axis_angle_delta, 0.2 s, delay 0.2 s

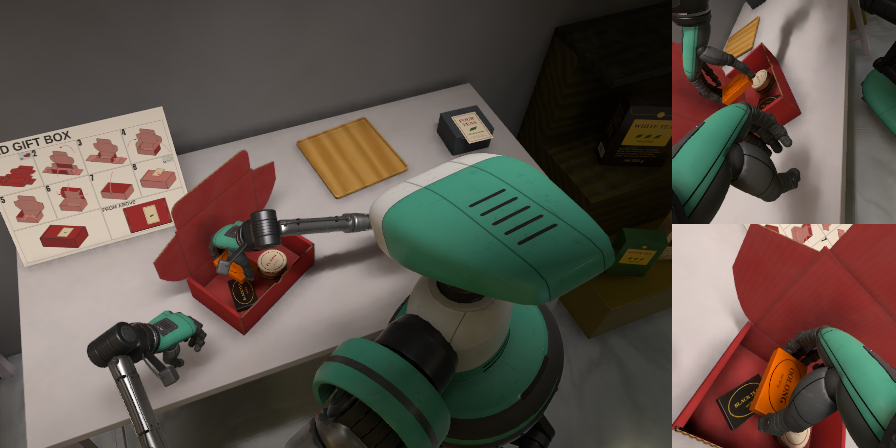R 523 56 126, 0 -1 -100, 100 3 0, 79, tips 15 -1 125, 21 92 125, 4 93 125, -13 93 121, -27 88 109. L 445 261 123, 1 0 -100, -6 100 0, 28, tips 15 -25 124, 21 -68 125, 4 -69 126, -13 -69 122, -27 -70 109. Base. Camera -86 480 1174, 38 -49 -78, -78 -62 1

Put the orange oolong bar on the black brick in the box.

right position: 0.1 -0.1 -1.5; rotation: 0.95 -0.28 -0.11 0.1; gripper: 6.4; thumb: 0.0 1.2 0.1; index: 0.0 -0.7 0.1; middle: 0.0 -0.4 0.0; ring: 0.0 -0.3 0.0; little: -0.1 0.2 0.0
left position: 0.0 0.0 0.0; gripper: 2.8; thumb: 0.0 0.0 0.0; little: 0.0 0.0 0.0
base: 0.0 0.0 0.0
